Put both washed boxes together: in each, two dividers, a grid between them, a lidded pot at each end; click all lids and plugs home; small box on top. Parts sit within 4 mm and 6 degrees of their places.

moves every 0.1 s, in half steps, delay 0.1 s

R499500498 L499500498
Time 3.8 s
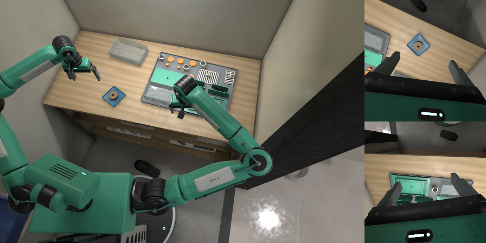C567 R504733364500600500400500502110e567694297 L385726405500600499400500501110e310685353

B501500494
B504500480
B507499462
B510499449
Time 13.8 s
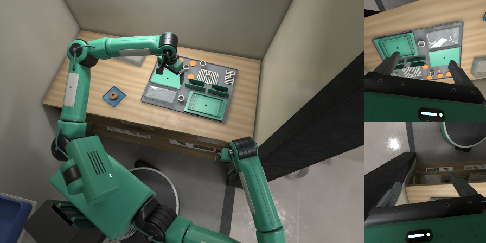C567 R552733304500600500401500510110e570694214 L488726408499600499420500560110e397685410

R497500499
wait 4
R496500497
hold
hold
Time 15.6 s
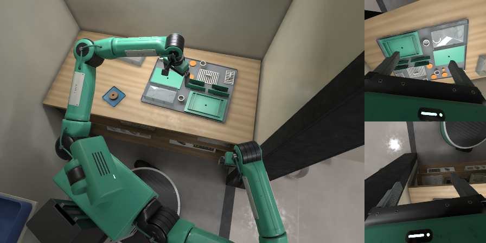C567 R556733299500600500401500513110e572694208 L497726405499600499423500563110e407685410

B506492487
B506492486
B507492485
R498502501 B507492485
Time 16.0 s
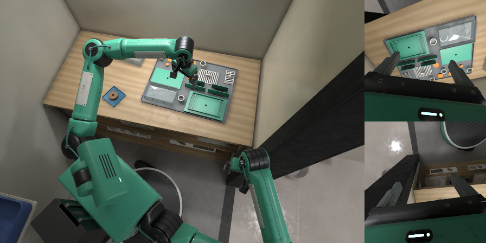C567 R561733293500600500401500517110e573694201 L506726401499600499425500566110e417685410

B508492485
B507492485
B507492485
B507492486
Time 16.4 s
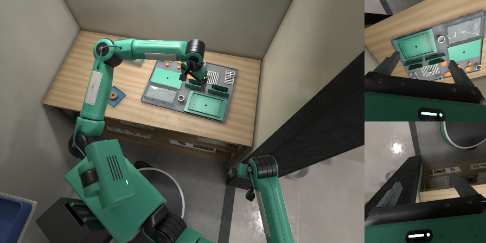C567 R567733286499600500402499521110e575694194 L517726397499600500428500570110e427685410

B506493487
B506494489
B506495490
B505496491
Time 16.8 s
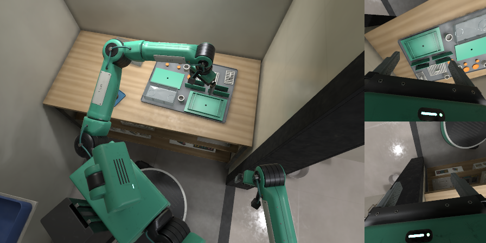C567 R571733281500600500403500524110e576694190 L524726394499600500431500572110e434685410

B503497493
B502498496
B501499497
hold
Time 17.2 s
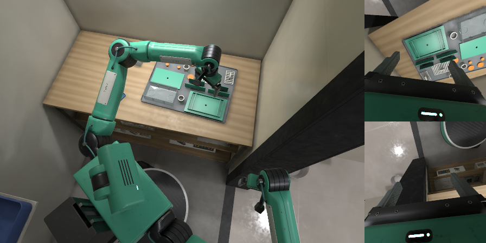C567 R574733278500600500404500527110e576694187 L530726392499600500432500574110e440685410

B501499498
B502498496
B502498496
B504498494
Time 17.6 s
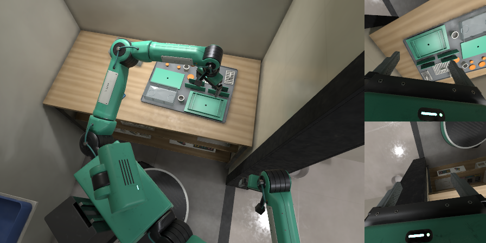C567 R574733277500600500404500527110e577694186 L531726391499600500433500574110e442685410

B513496482
B526492465
B536489452
B539488450
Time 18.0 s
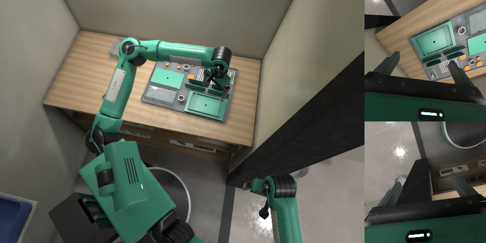C567 R579732272500600500406500533110e577694181 L543725388500600500437500578110e456685412

B535489455
B523492468
B510496485
hold
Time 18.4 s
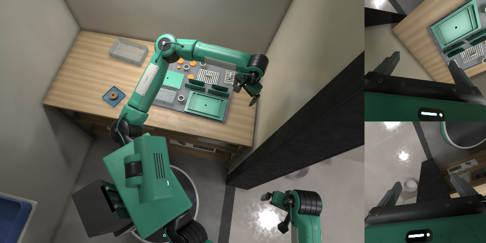C567 R595733260499600500411499545110e579694169 L574726380499600500448500585110e489685415

hold
hold
hold
hold
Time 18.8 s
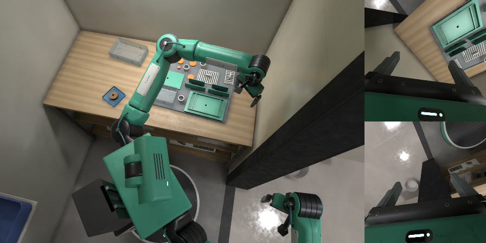C567 R594733260500600500411500545110e579694169 L573726380499600500448500585110e489685415

hold
hold
hold
L495502503500496500460
